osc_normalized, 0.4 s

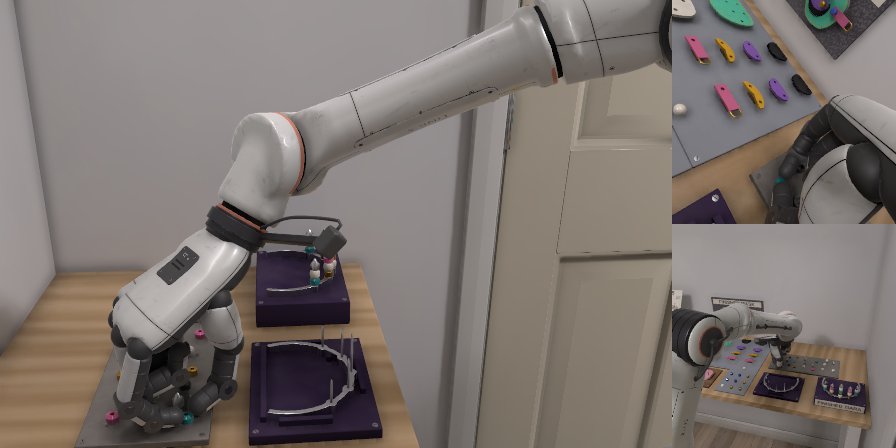R 668 -235 4, 0 -1 -100, 97 24 0, 0, tips 24 51 154, 26 79 157, 9 61 95, -14 57 85, -30 57 77. Base. Camera 737 351 440, -35 -87 -36, -93 37 1

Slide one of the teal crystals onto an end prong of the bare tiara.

[-0.061, 0.011, 0.149, 0.003, 0.002, -0.028, 1.00, 0.000, 0.000, 0.000, 0.000, 0.000, 0.000, 0.000, 0.008, 0.006, -0.005, 0.013, -0.008, -0.003, 0.001, 0.006, 0.000, 0.000, 0.000]
